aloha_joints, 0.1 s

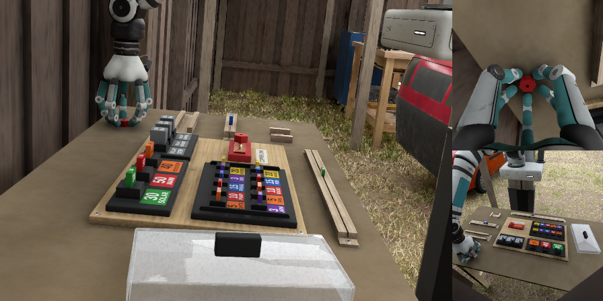R joints 11 71 60 0 50 -116, 729 -133 876, 0 0 -100, -24 97 0, 41, tips 0 -29 147, 27 -9 146, 17 23 146, -17 23 147, -28 -9 146. Torso joints 814. Base. Camera 518 1090 1153, -3 -96 -26, -100 0 8
[0.198, 1.232, 1.042, 0.006, 0.865, -2.019, 0.26, 0.000, -0.029, 0.147, 0.027, -0.009, 0.146, 0.017, 0.023, 0.146, -0.017, 0.023, 0.147, -0.028, -0.009, 0.146, 0.814, 0.000, 0.000, 0.000]

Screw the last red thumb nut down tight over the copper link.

[0.199, 1.232, 1.043, 0.006, 0.865, -2.019, 0.24, 0.000, -0.025, 0.147, 0.024, -0.008, 0.146, 0.015, 0.021, 0.146, -0.014, 0.020, 0.147, -0.025, -0.008, 0.146, 0.814, 0.000, 0.000, 0.000]
